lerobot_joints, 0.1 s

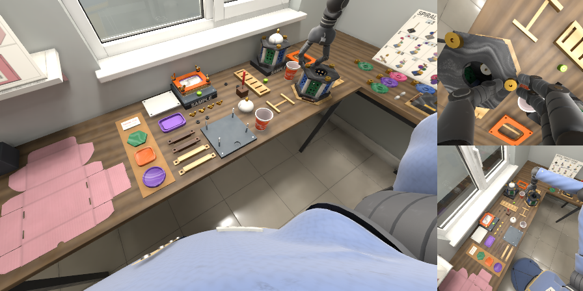R joints 116 48 -134 66 -74 24 49, 872 -651 154, 0 -1 -100, 55 83 0, 27, tips 0 -26 176, 15 24 178, -15 24 178. Torso joints 605. Base. Camera 127 -22 649, 55 -10 -83, -19 -98 0
{"j1.pos": 115.6, "j2.pos": 48.0, "j3.pos": -133.9, "j4.pos": 66.3, "j5.pos": -74.1, "j6.pos": 24.3, "j7.pos": 48.9, "grip.pos": 18, "thumb_x.pos": 0.0, "thumb_y.pos": -25.8, "thumb_z.pos": 176.5, "index_x.pos": 15.2, "index_y.pos": 24.2, "index_z.pos": 178.1, "middle_x.pos": -15.2, "middle_y.pos": 23.8, "middle_z.pos": 178.2, "t1.pos": 605.3, "forward.pos": 0.0, "left.pos": 0.0, "turn_left.pos": 0.0}

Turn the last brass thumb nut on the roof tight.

{"j1.pos": 117.7, "j2.pos": 46.8, "j3.pos": -139.1, "j4.pos": 67.0, "j5.pos": -70.6, "j6.pos": 27.3, "j7.pos": 25.7, "grip.pos": 18, "thumb_x.pos": 0.0, "thumb_y.pos": -25.8, "thumb_z.pos": 176.5, "index_x.pos": 15.2, "index_y.pos": 24.3, "index_z.pos": 178.1, "middle_x.pos": -15.2, "middle_y.pos": 23.6, "middle_z.pos": 178.2, "t1.pos": 605.9, "forward.pos": 0.0, "left.pos": 0.0, "turn_left.pos": 0.0}
